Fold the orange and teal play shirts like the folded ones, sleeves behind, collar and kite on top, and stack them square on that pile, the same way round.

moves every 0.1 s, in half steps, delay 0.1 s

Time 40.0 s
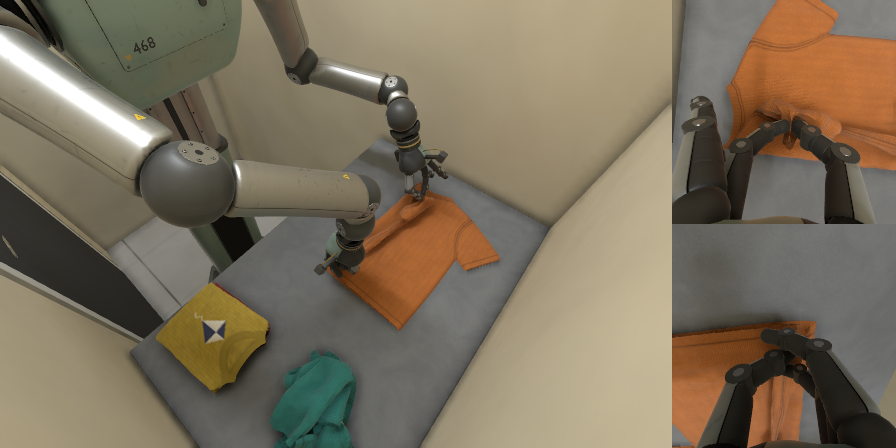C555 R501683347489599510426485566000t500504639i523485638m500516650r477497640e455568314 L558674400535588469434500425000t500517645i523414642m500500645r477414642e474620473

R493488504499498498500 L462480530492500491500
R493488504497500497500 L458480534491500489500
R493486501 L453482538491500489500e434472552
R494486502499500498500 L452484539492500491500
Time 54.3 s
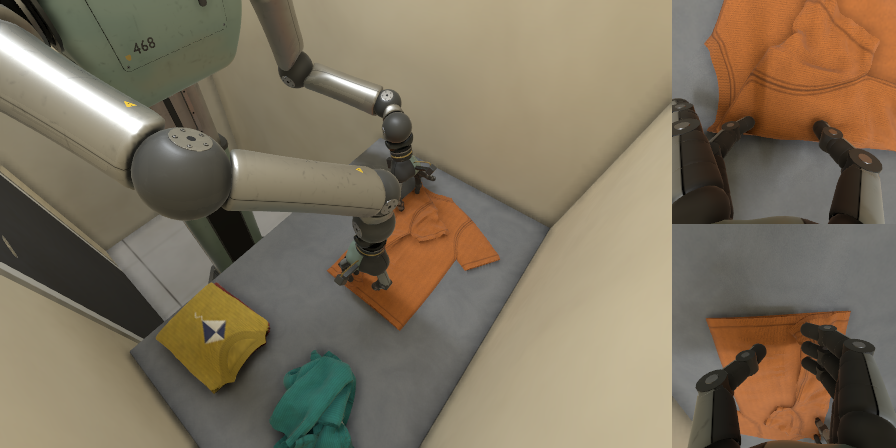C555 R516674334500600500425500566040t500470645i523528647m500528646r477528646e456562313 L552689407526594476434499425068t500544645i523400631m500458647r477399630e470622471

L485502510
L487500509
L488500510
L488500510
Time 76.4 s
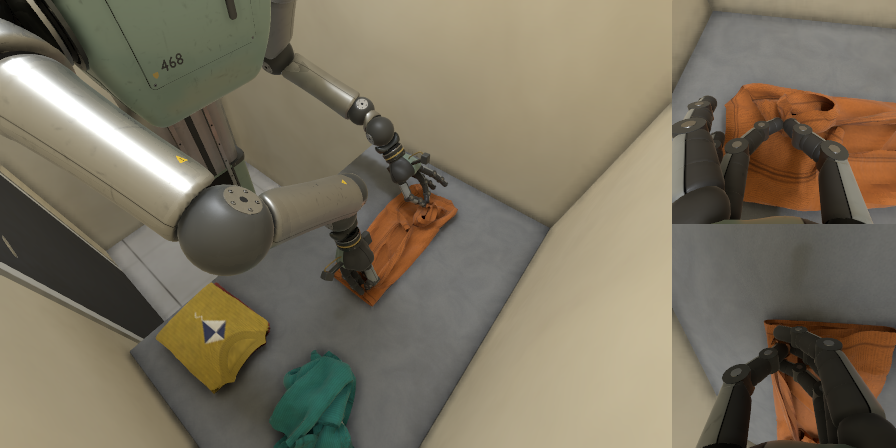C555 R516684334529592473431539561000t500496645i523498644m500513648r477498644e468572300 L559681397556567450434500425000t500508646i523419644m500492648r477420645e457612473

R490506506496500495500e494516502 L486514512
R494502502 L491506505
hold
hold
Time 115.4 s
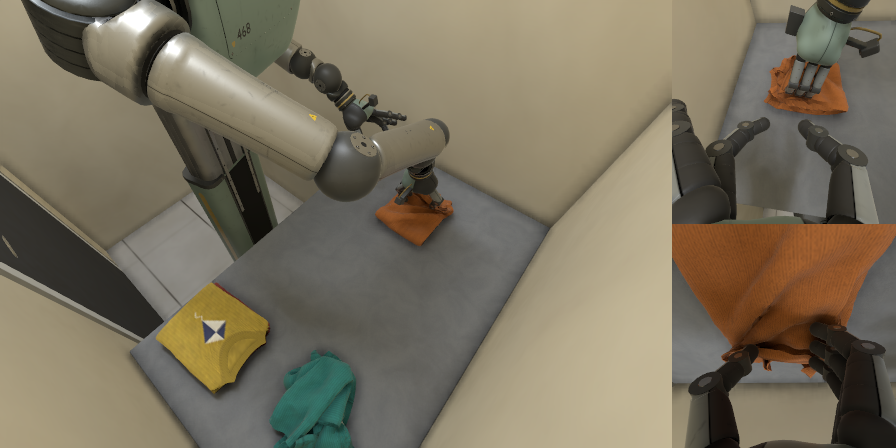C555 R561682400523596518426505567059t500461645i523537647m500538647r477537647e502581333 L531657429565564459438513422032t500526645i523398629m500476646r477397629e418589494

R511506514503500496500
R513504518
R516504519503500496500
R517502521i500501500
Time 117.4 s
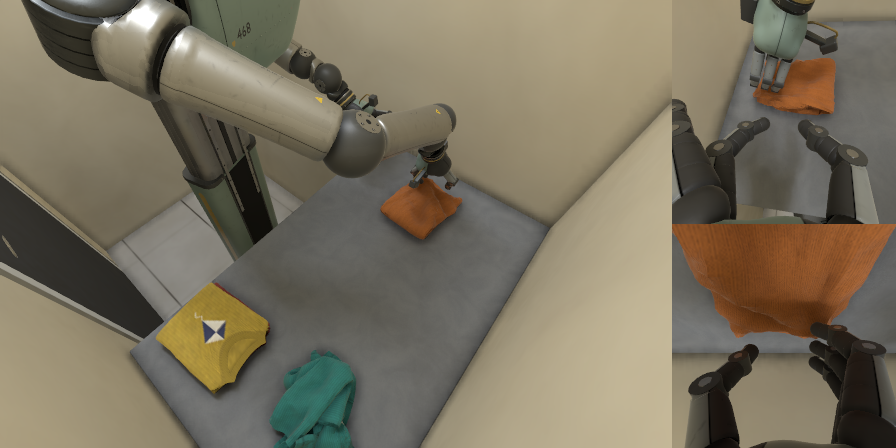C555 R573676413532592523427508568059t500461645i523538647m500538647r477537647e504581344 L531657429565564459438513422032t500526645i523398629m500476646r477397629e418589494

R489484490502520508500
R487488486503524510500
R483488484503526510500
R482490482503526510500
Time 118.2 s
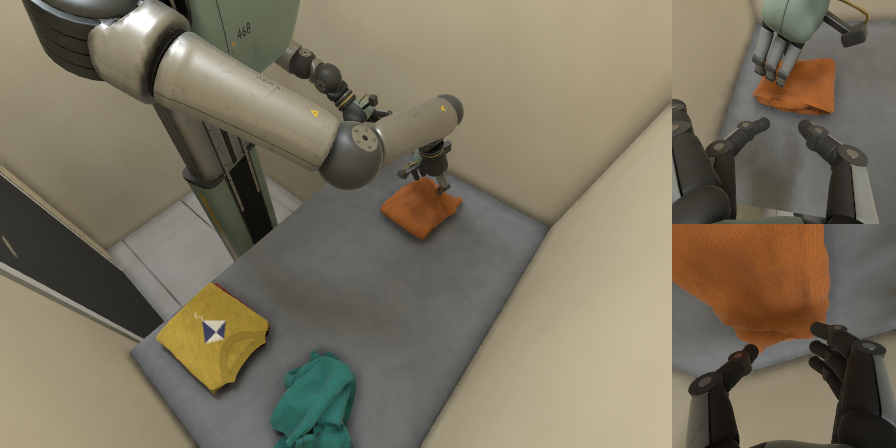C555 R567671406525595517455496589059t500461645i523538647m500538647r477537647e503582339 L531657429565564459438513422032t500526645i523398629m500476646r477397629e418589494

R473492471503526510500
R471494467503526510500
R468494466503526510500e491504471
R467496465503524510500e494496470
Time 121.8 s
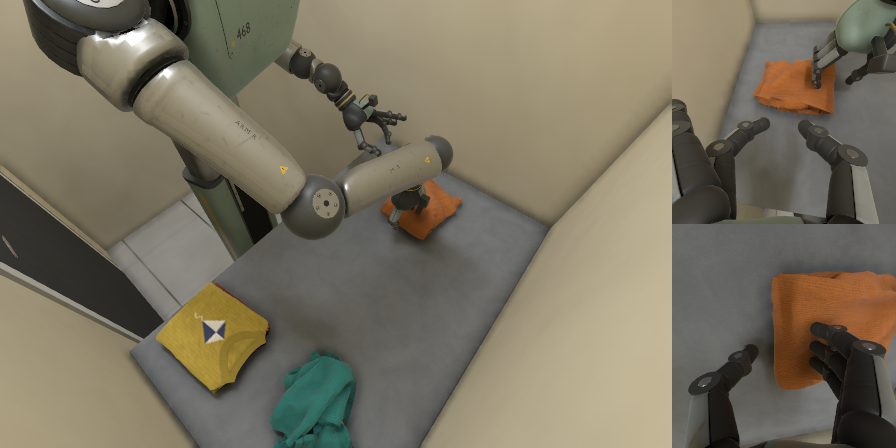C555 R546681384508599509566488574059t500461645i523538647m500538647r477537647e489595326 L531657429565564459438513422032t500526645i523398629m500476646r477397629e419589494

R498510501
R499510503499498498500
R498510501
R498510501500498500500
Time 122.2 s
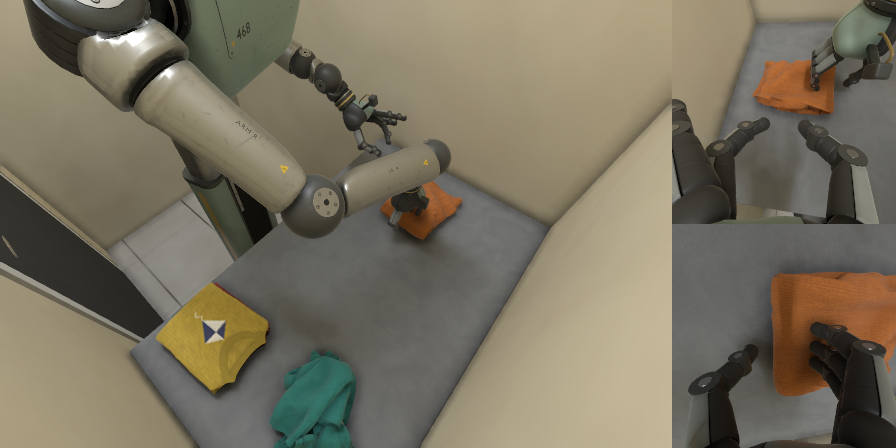C555 R546683384509599509565488575059t500461645i523538647m500538647r477537647e489596327 L531657429565564459438513422032t500526645i523398629m500476646r477397629e419589494

R498510501
R498510501
R498510501500498500500
R499508503
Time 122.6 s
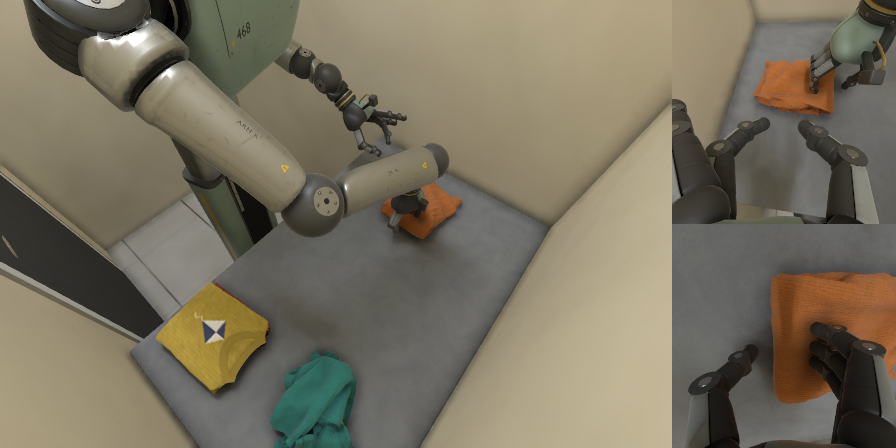C555 R546686384508599509564488575059t500461645i523538647m500538647r477537647e489596328 L531657429565564459438513422032t500526645i523398629m500476646r477397629e419589494

R501508502499498498500
R500508500
hold
R498500501
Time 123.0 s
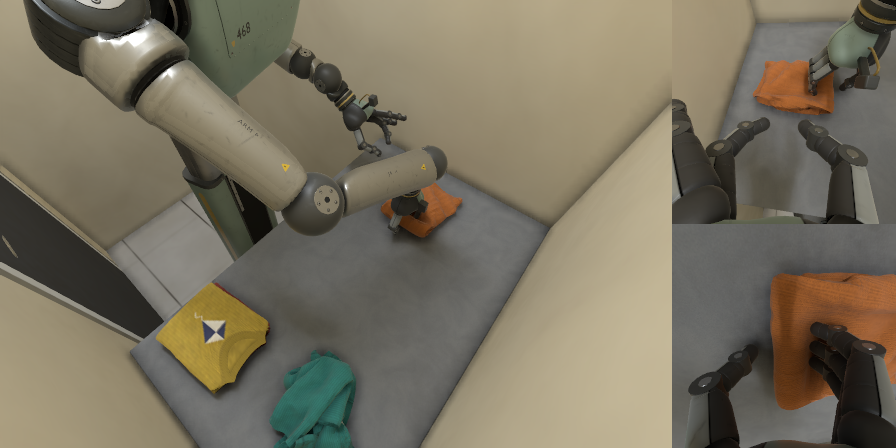C555 R546688385508599509563488576059t500461645i523538646m500538647r477537647e489597328 L531657429565564459438513422032t500526645i523398629m500476646r477397629e419589494

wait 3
R497502499
R497504499
hold
R498502501r500501500
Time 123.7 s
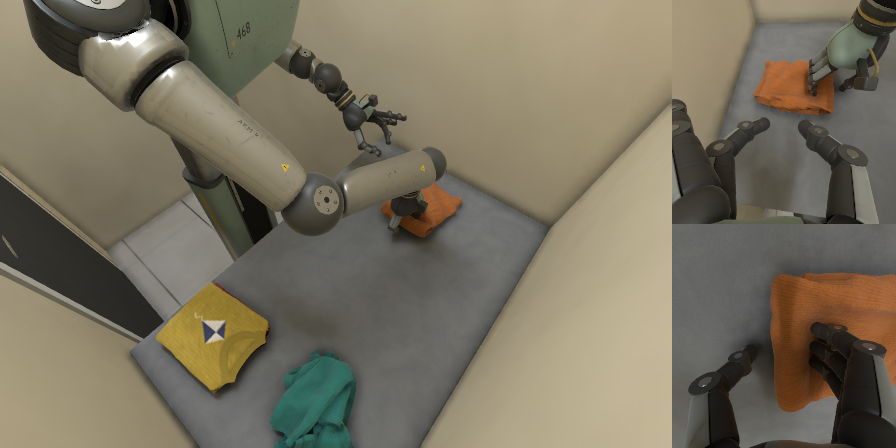C555 R546688385509599509563488576059t500461645i523538646m500538647r477537647e489597329 L531657429565564459438513422032t500526645i523398629m500476646r477397629e419589494

R498504501
hold
R497502499
R497504499
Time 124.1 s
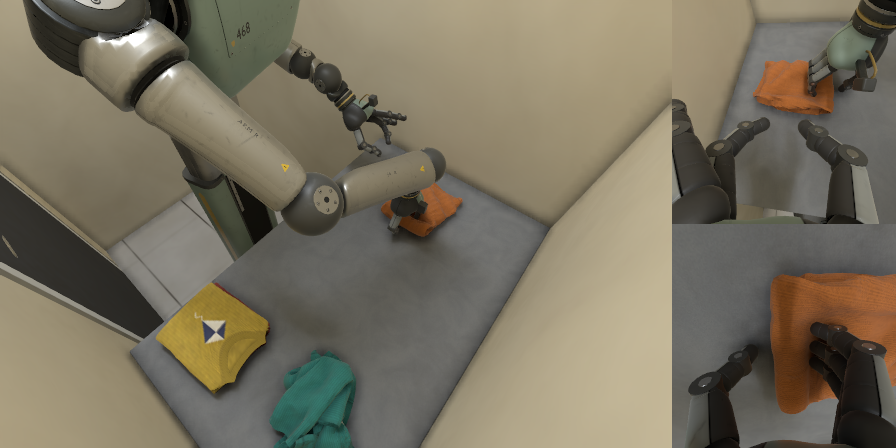C555 R547689385509599509563487576059t500461645i523538646m500538647r477538647e489597329 L531657429565564459438513422032t500526645i523398629m500476646r477397629e419589494

hold
R497504499
R497504499i500500501
Rr500501500
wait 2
Rt500501500
Rt500504500i500496500m500496500r500496500
Rt500505500i500495500m500495500r500495500
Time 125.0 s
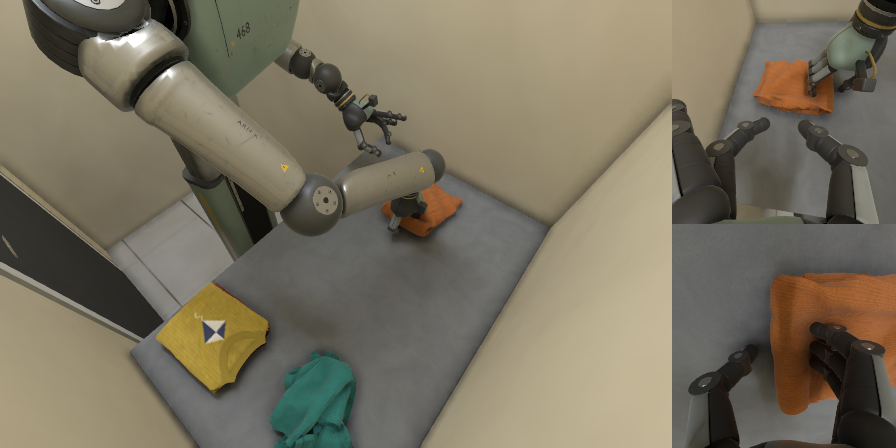C555 R547689385509599510563487576059t500461645i523538647m500538647r477538647e488597329 L531657429565564459438513422032t500526645i523398629m500476646r477397629e419589494

Rt500505500i500495500m500495500r500495500
Rt500505500i500495500m500495500r500495500
Rt500505500i500495500m500495500r500495500
Rt500505500i500495500m500495500r500495500
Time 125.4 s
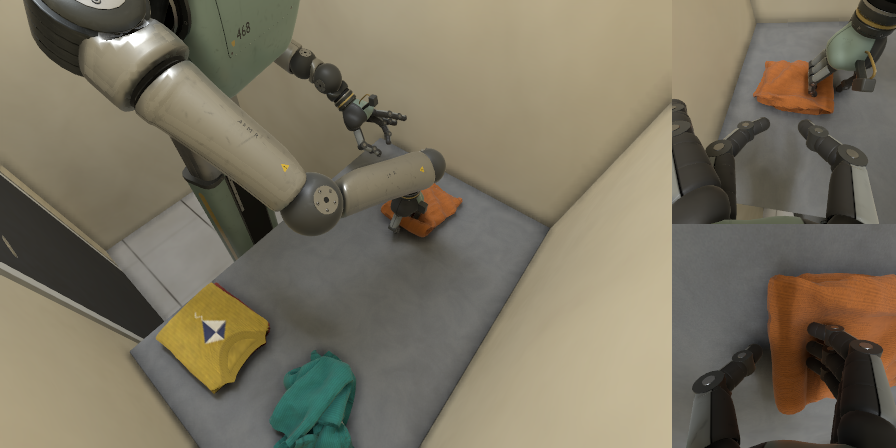C555 R547689385509599510563487576049t500466645i523535647m500533647r477533647e488597329 L531657429565564459438513422032t500526645i523398629m500476646r477397629e419589494

Rt500506500i500495500m500494500r500495500
Rt500506500i500495500m500494500r500495500
Rt500506500i500495500m500494500r500495500
Rt500506500i500495500m500494500r500495500
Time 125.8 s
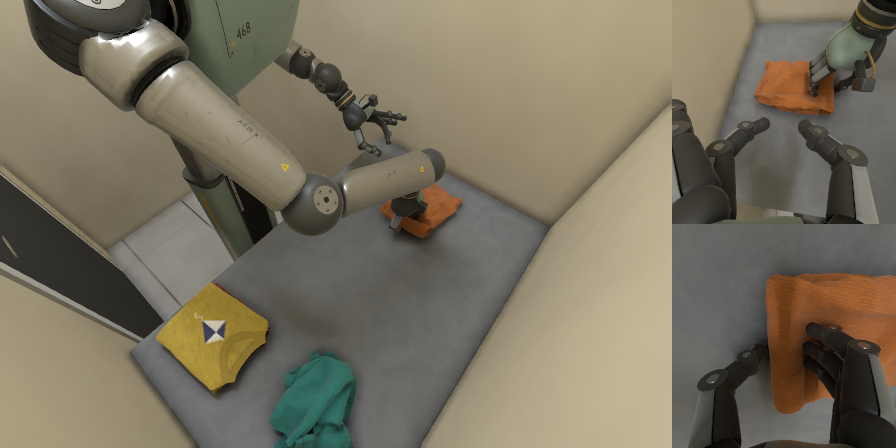C555 R547689385509599510563487576039t500472645i523533647m500529647r477530647e488597329 L531657429565564459438513422032t500526645i523398629m500476646r477397629e419589494

Rt500506500i500495500m500494500r500495500
Rt500506500i500495500m500493499r500494500
Rt500506500i500495500m500493499r500494500
R493506495t500506500i500495500m500493499r500494500
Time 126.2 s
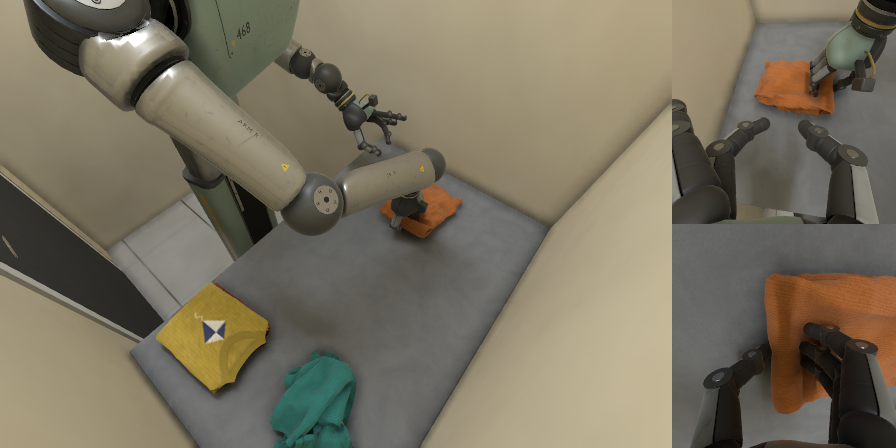C555 R547689385509599510563487576029t500478645i523530647m500525647r477526647e488597329 L531657429565564459438513422032t500526645i523398629m500476646r477397629e419589494

Rt500506500i500495500r500494500
Rt500506500i500495500m500494500r500493500
Rt500506500i500495500m500494500r500493499
Rt500506500i500494500m500493500r500492499
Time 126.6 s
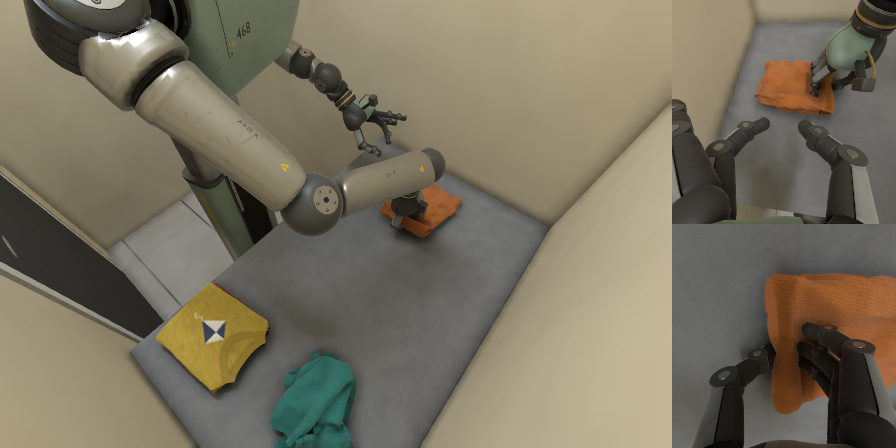C555 R547689386509599510563486576020t500484646i523528647m500522648r477523648e488597329 L531657429565564459438513422032t500526645i523398629m500476646r477397629e419589494

Rt500507500m500492499r500492499
Rt500507499i500494500m500497499
Rt500508499i500494500r500497499
Rt500508499i500494500
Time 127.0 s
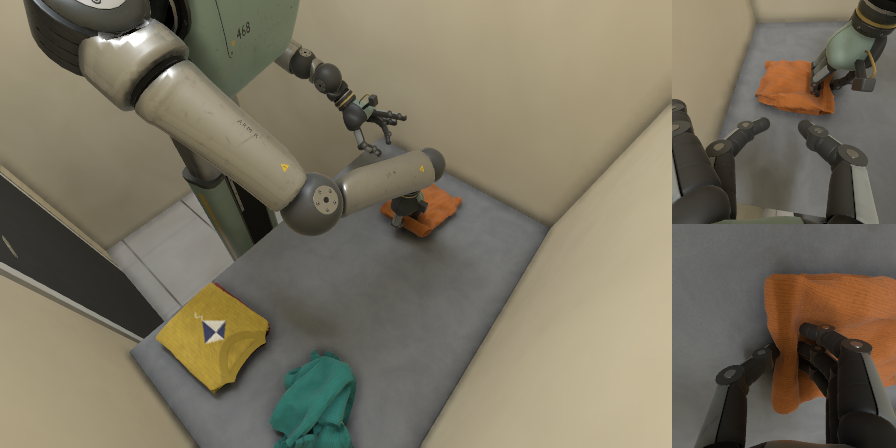C555 R547689386510599510563486576015t500488646i523526647m500521648r477520648e488597329 L531657429565564459438513422032t500526645i523398629m500476646r477397629e419589494

Rt500507499i500498499
R495506494t500505498i500496499m500495499r500495499
Rt500510495i500492498m500491498r500491498
Rt500515492i500489498m500488497r500488497
R493506495t500515491i500489497m500487496r500488496
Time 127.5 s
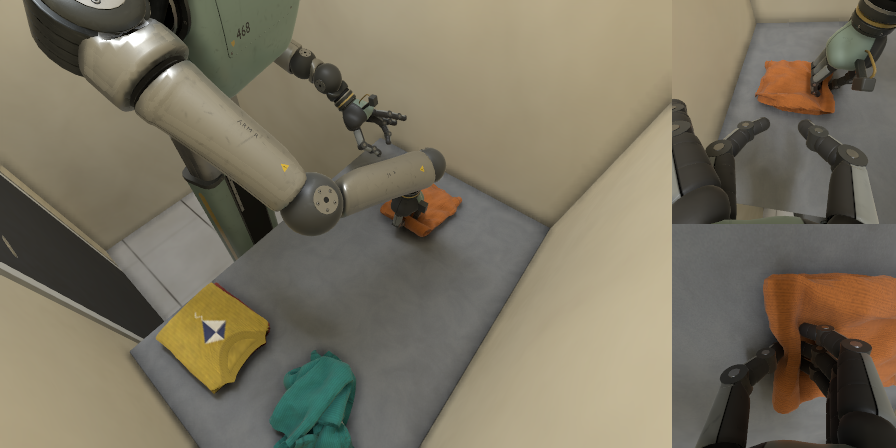C555 R547689385509599510563486576010t500493645i523524647m500521648r477519647e488597329 L531657429565564459438513422032t500526645i523398629m500476646r477397629e419589494

R492506493t500514493m500488496
Rr500491497
hold
Ri500495499
R492506493
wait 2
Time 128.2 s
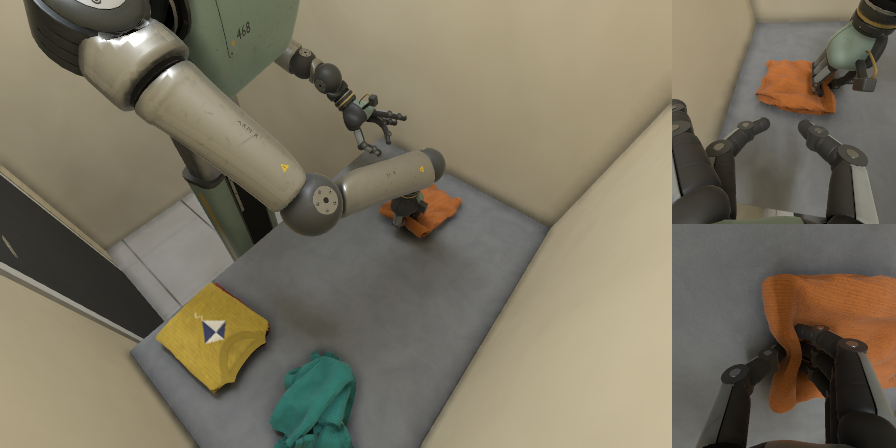C555 R547689385509599510563487576008t500496644i523520645m500521647r477517646e488597328 L531657429565564459438513422032t500526645i523398629m500476646r477397629e419589494

R492508493
hold
R492506493
hold
hold
R491506491
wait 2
R492508493
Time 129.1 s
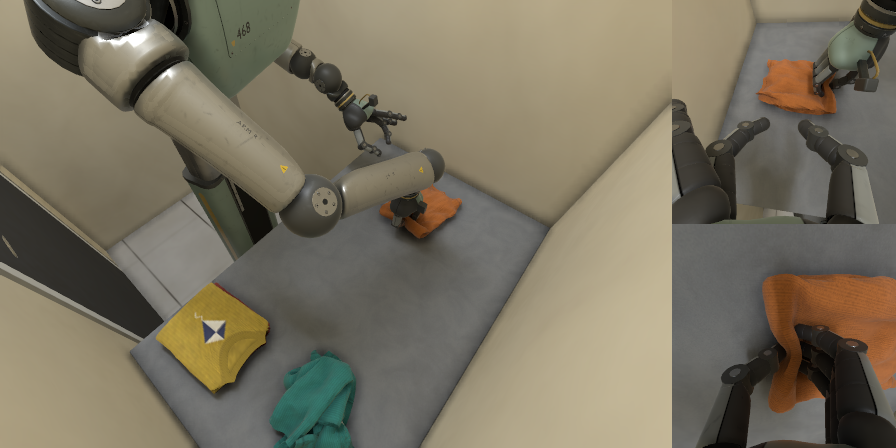C555 R546689385509599510563486576008t500496644i523520645m500521647r477517646e488597328 L531657429565564459438513422032t500526645i523398629m500476646r477397629e419589494

hold
hold
hold
hold
hold
hold
R492506493
hold
hold
hold
R492508493
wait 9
R494506492
R495500494
R496494495497500504500
R496488497
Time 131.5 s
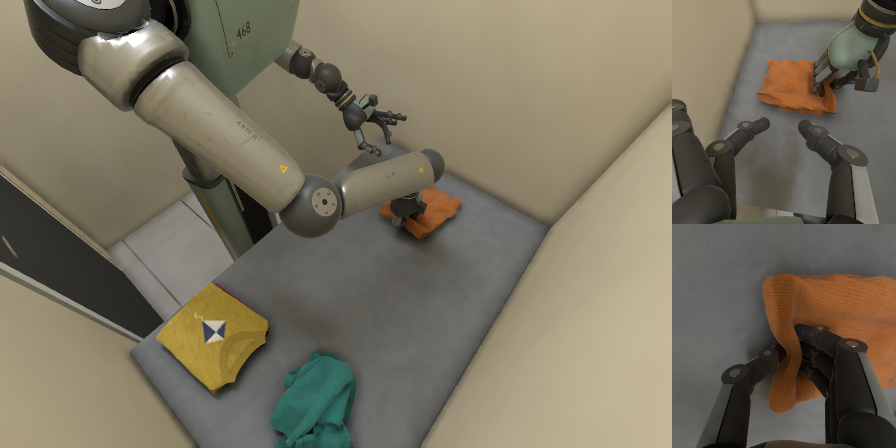C555 R546688385509599510563487576008t500496644i523519645m500521647r477517646e488597328 L531657429565564459438513422032t500526645i523398629m500476646r477397629e419589494

R499484498
R501480502
R503476505
R503472505498500501500
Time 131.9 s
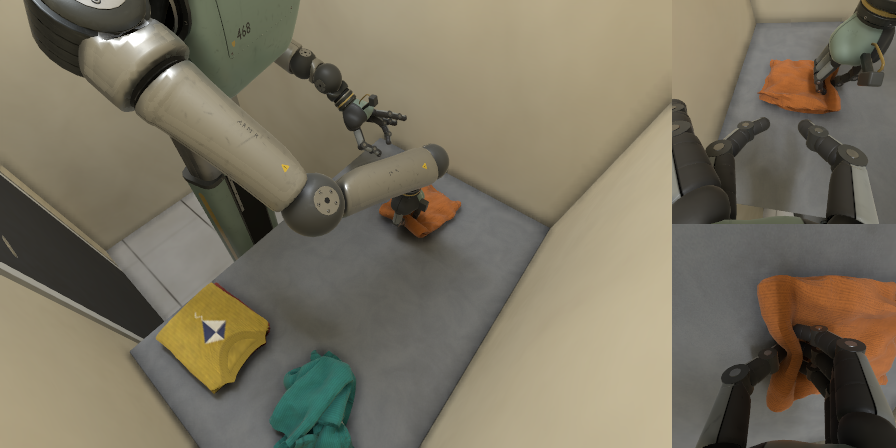C555 R546685385508599509563488576007t500496644i523518645m500521647r477515646e489596328 L531657429565564459438513422032t500526645i523398629m500476646r477397629e419589494

R503472505
R503470505
R504468505499502503500
R505464506e521478503
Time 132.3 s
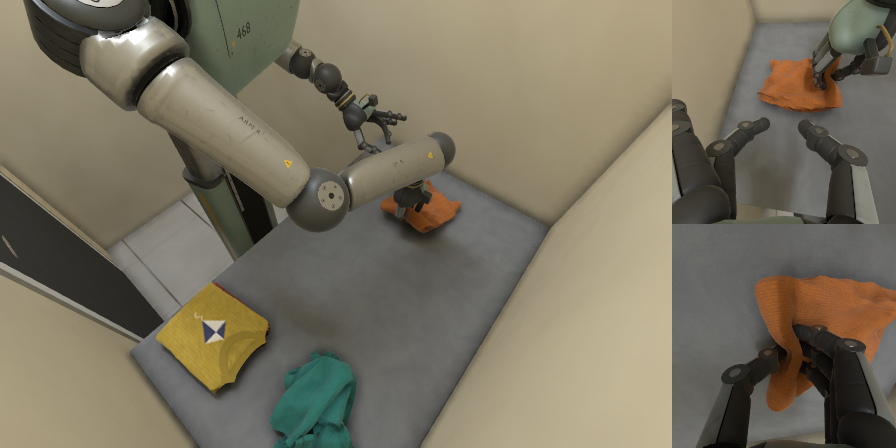C555 R547680386508599508563489577008t500496644i523518645m500521647r477515646e491594329 L531657429565564459438513422032t500526645i523398629m500476646r477397629e418589494

R506462508e527468500
R507460510498498501500e530460501
R507458510e530458503
R507454510499500503500e530456503
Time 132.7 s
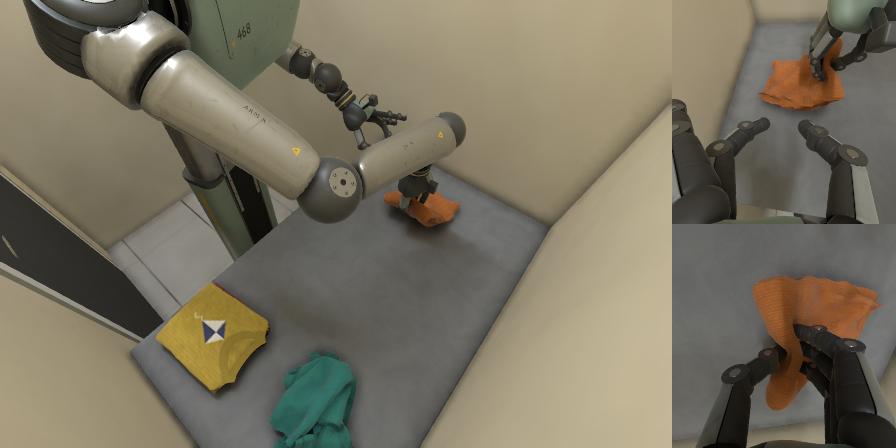C555 R549672388507600507564490576008t500496644i523518645m500521647r477515646e496588329 L531657429565564459438513422032t500526645i523398629m500476646r477397629e418589494

R507454510e529456506
R508452512498500501500e528454507
R506452508498500501500e527452505
R503452505e525450501
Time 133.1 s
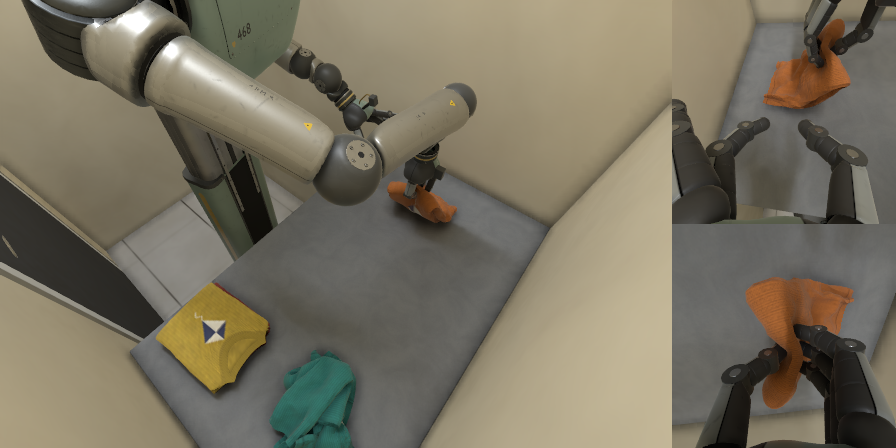C555 R551662390506600507564491576008t500496644i523518645m500521647r477515646e502579330 L531657429565564459438513422032t500526645i523398629m500476646r477397629e418589494

R503454505499500503500e521450501
R501456502e519452502
R497458499498498501500e516452497
R496458497498498501500e513454496
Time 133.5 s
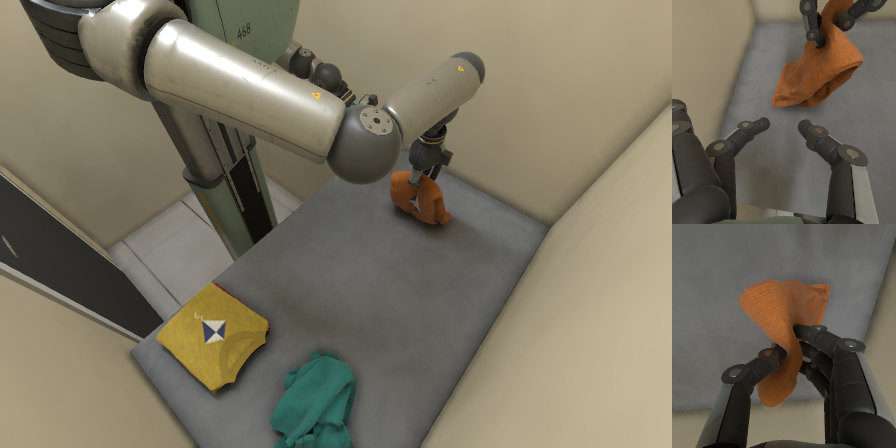C555 R552652391504600506564493577008t500496644i523517645m500521647r477515646e507568330 L531657429565564459438513422032t500526645i523398629m500476646r477397629e418589494

R495460494498498501500e513450496
R492460493498498501500e510450493
R492462493497498504500e510448497
R491464491e506452495
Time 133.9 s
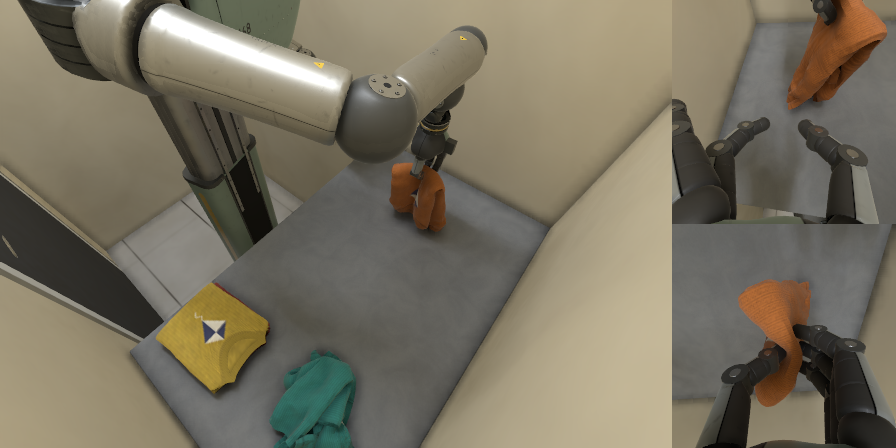C555 R552644390504600504563494578008t500496644i523517645m500521647r477515646e510557329 L531657429565564459438513422032t500526645i523398629m500476646r477397629e418589494

R489464492498498501500e505450493
R489466490498498501500e503452492
R488468488499498503500e500454491
R488470488499498503500e501452493 Le499500498
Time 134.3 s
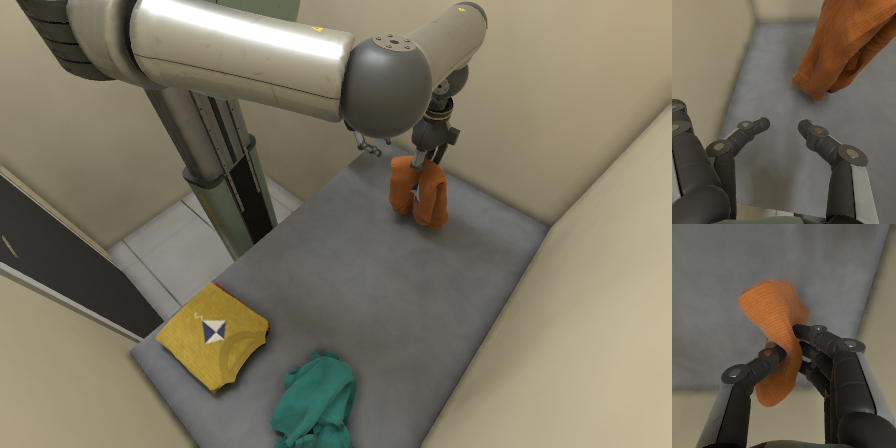C555 R550636389502600503562496579008t500496644i523517645m500521647r477515646e511547328 L531657429565564459438513422032t500526645i523398629m500476646r477397629e418589494

R489472490498498501500e499452494 Le501502497
R489474490498498501500e498462496
R489478490e497466493
R492486493e497480495
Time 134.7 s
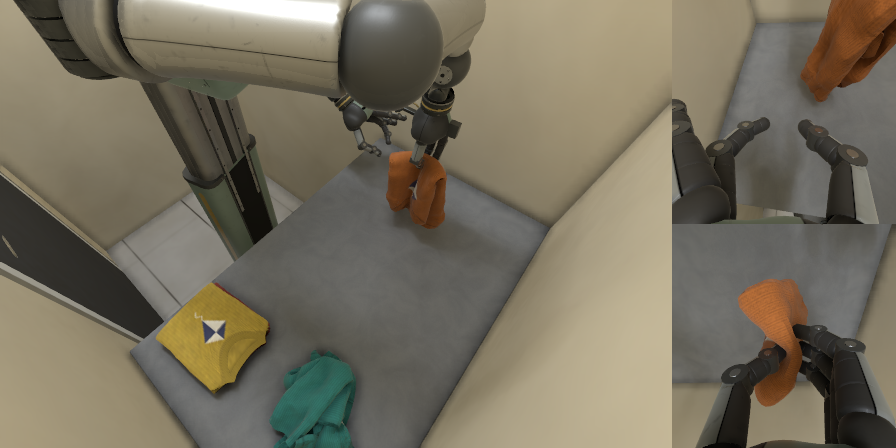C555 R548631386501600502561498580008t500496644i523517645m500521647r477515646e511537326 L531657429565564459438513422032t500526645i523398629m500476646r477397629e418589493

hold
hold
hold
hold
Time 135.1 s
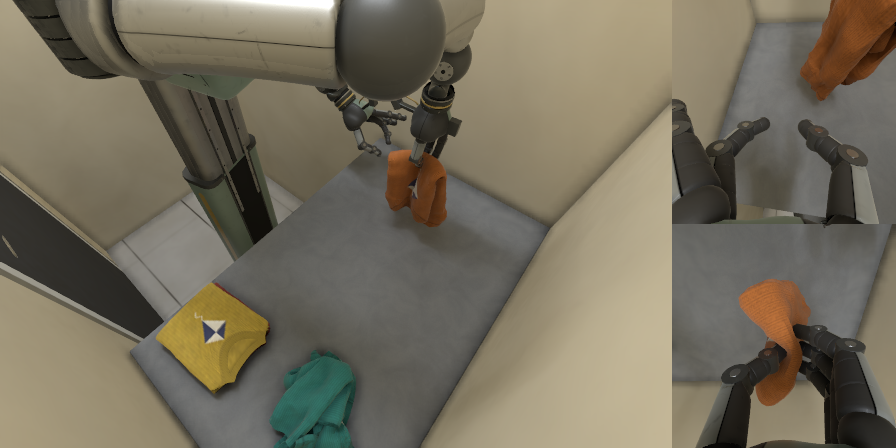C555 R547629386501600502560498580008t500496644i523517645m500521647r477515646e510534325 L531657429565564459438513422032t500526645i523398629m500476646r477397629e418589493

hold
hold
hold
hold
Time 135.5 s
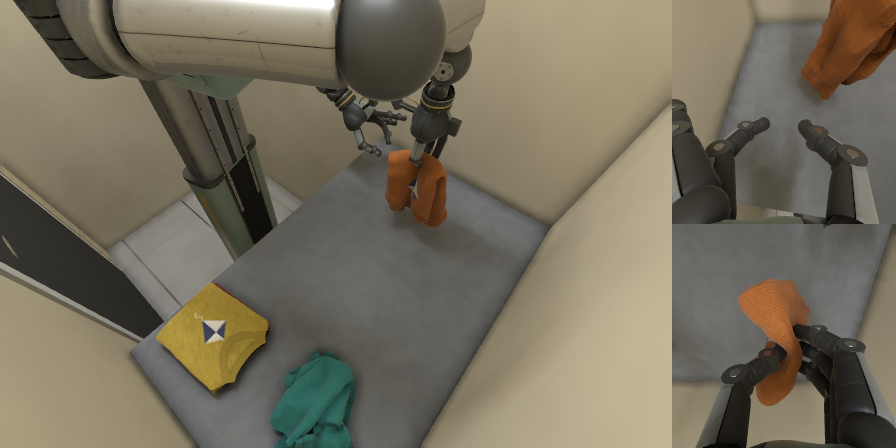C555 R547629386501600502560498580008t500496644i523517645m500521647r477515646e510535325 L531657429565564459438513422032t500526645i523398629m500476646r477397629e418589493

hold
hold
hold
hold
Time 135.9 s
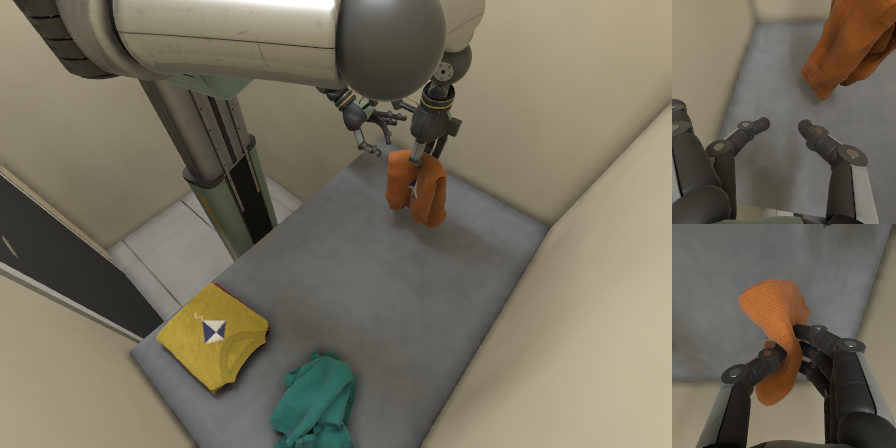C555 R547629386501600502560498580008t500496644i523517645m500521647r477515646e510535325 L531657429565564459438513422032t500526645i523398629m500476646r477397629e418589493

hold
hold
hold
hold
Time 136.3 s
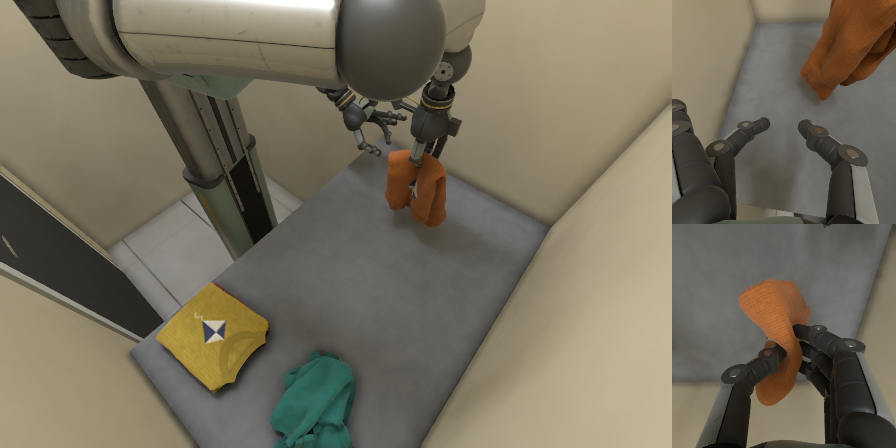C555 R547629386501600502560498580008t500496644i523517645m500521647r477515646e510535325 L531657429565564459438513422032t500526645i523398629m500476646r477397629e418589493

hold
hold
hold
R496496495500494500500
R493494490499486498500e497482493
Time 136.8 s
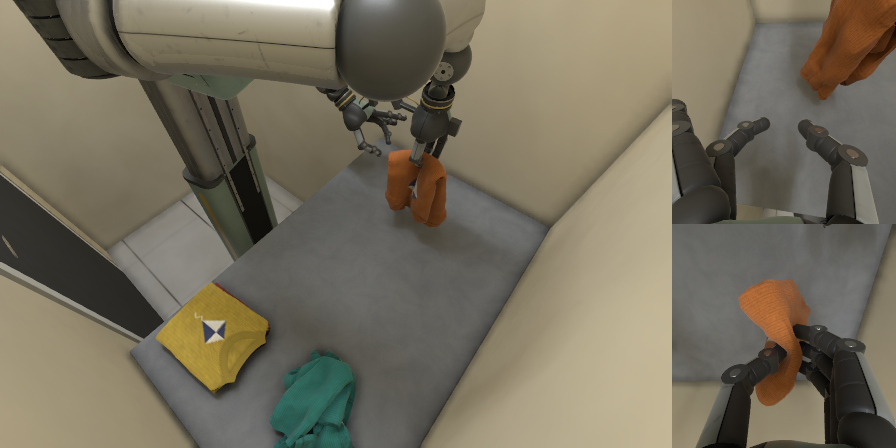C555 R547629386501600502560498580008t500496644i523517645m500521647r477515646e510535325 L531657429565564459438513422032t500526645i523398629m500476646r477397629e418589493

R489492487499484498500e496472495
R489492486498482501500e496472495
R489494486498482501500e495482489
R489494486500480500500e494486487
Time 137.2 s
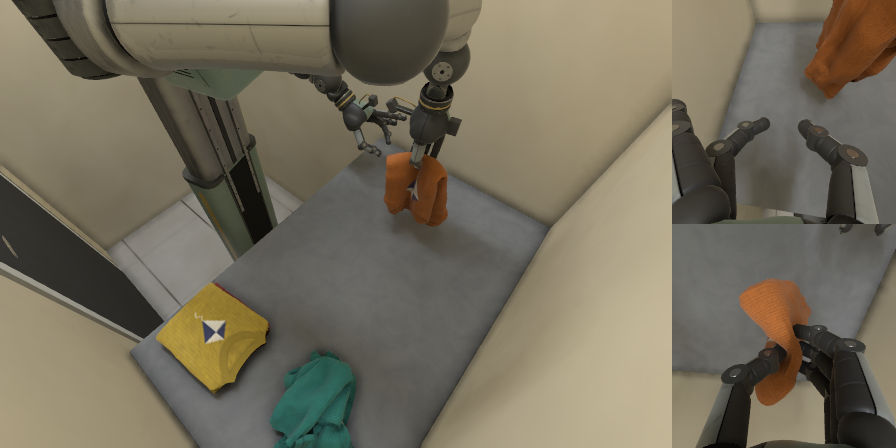C555 R546628383501600501549499587007t500496644i523517645m500521647r477515646e510530324 L531657429565564459438513422032t500526645i523398629m500476646r477397629e418589493

R488492484500480500500
R487492482497480499500
R486492480497478499500
R485492483500476500500
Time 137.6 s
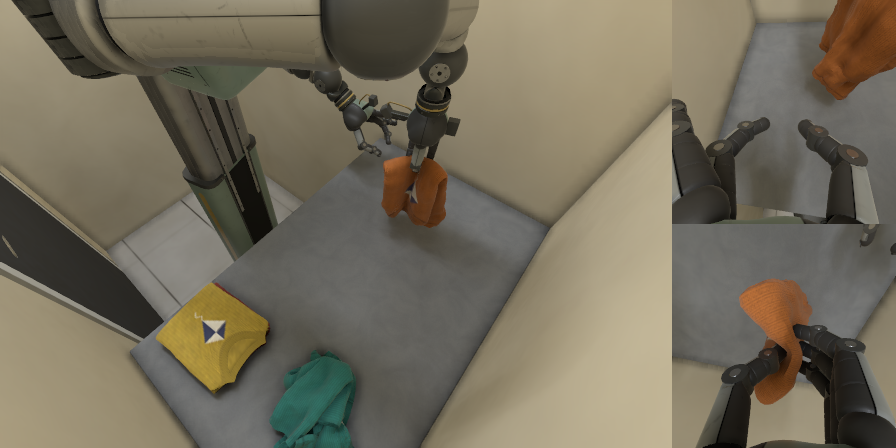C555 R544627379501600500535500594007t500496644i523517645m500521647r477515646e508527322 L531657429565564459438513422032t500526645i523398629m500476646r477397629e418589493

R484492481500476500500
R483494479498476501500
R485494478498474501500
R485494478497474499500
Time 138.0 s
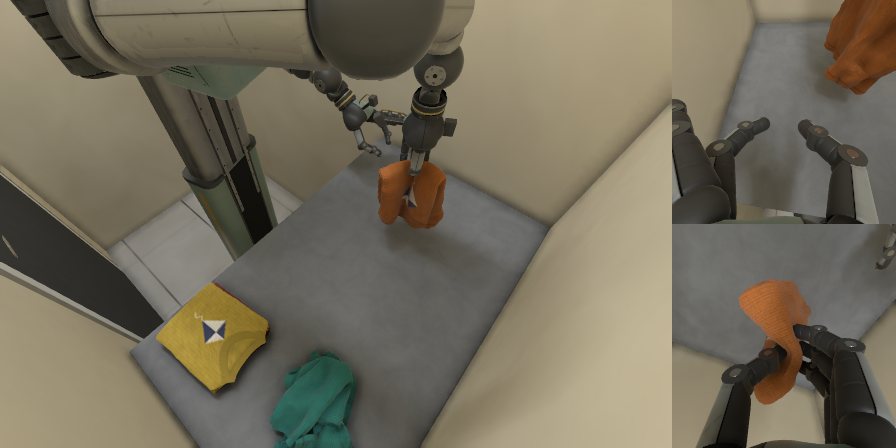C555 R541626375501600499517500598007t500496644i523517645m500521647r477514646e506525318 L531657429565564459438513422032t500526645i523398629m500476646r477397629e418589493

R483494479497474499500
R483494479498474501500
R482494477500474500500
R482496477499474498500
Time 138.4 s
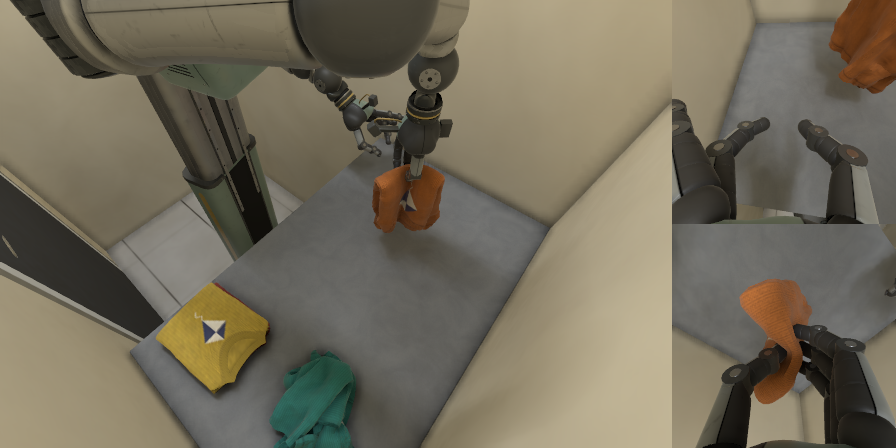C555 R538625370502600498498502600007t500496644i523517645m500521647r477514646e504522314 L531657429565564459438513422032t500526645i523398629m500476646r477397629e418589493

R482496477497474499500
R481496478497472499500e488480488
R480498476497472499500e487482486
R480498476495474498500
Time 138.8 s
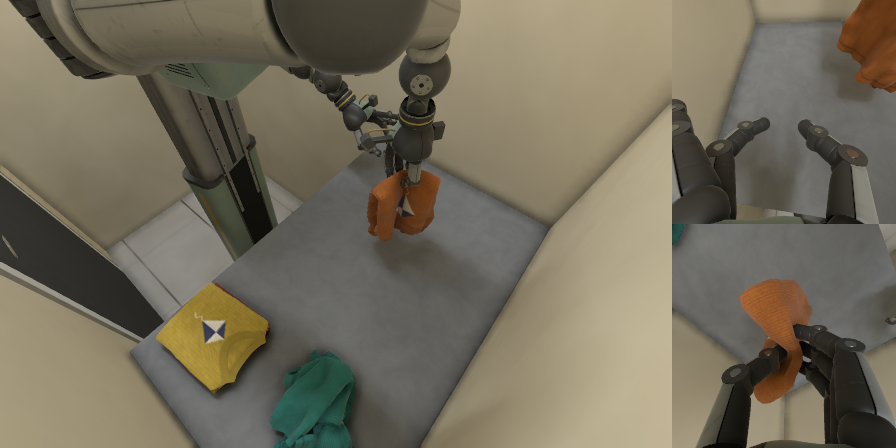C555 R534624365503600497477503597007t500496644i523517645m500521647r477514646e501519310 L531657429565564459438513422032t500526645i523398629m500476646r477397629e418589493

R480498476494474496500
R480498476494474496500
R481498478494476496500
R481498478492476497500
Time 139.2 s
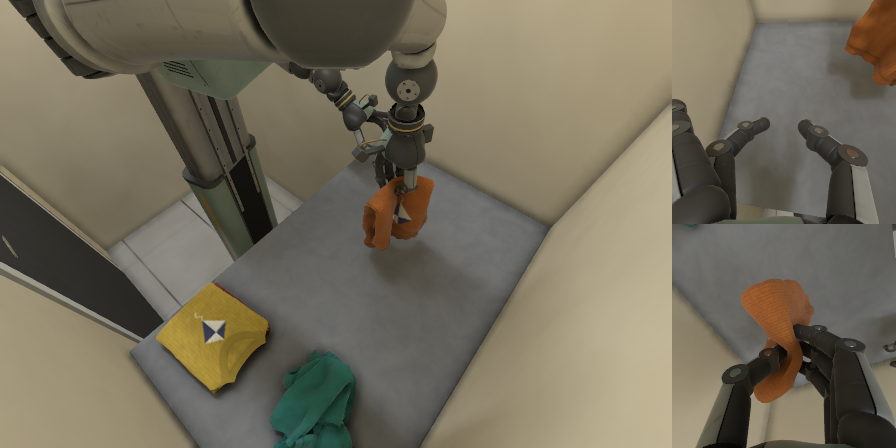C555 R531624360506600494459508591007t500496644i523517645m500521647r477514646e499517307 L531657429565564459438513422032t500526645i523398629m500476646r477397629e418589493

R480498476492476497500e490502483
R481500478494476496500e488504479
R481500478494476496500
R482498477494476496500
